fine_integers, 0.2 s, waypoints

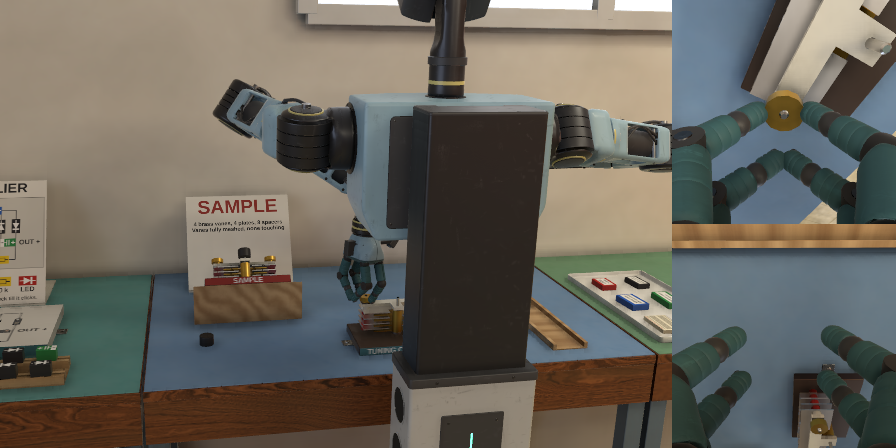R 344 -241 158, 0 9 -100, -100 -1 0, 50, tips 18 -33 131, 19 33 131, -19 33 131, -19 -33 131. L 281 84 99, -4 8 -100, -89 -45 0, 20, tips 19 18 131, 19 -18 131, -19 -6 126, -19 6 126. Base. Camera -1187 434 666, 95 -19 -26, -19 -98 2
34412,-24090,15791,-21816,21688,926,5006,1848,-3314,13054,1857,3313,13094,-1857,3303,13079,-1857,-3307,13074,28114,8352,9864,-26358,16238,1167,2001,1912,1799,13060,1857,-1821,13095,-1857,-573,12613,-1857,587,12606,0,0,0

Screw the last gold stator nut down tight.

34391,-24050,15787,-21812,21682,921,5102,1848,-3313,13053,1857,3324,13103,-1857,3315,13087,-1857,-3317,13079,29872,8322,9926,-14503,26977,646,555,1876,416,12519,1857,443,12119,-1857,249,12192,-1857,-231,12187,11,-25,-4
